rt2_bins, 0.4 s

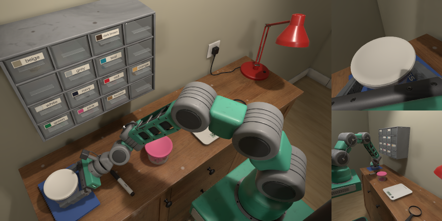R 513 490 846, 23 84 -50, 96 -27 0, 97. Camera 3 454 1700, 52 -43 -73, -60 -80 4

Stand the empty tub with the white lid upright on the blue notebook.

0 128 128 123 128 128 128 36
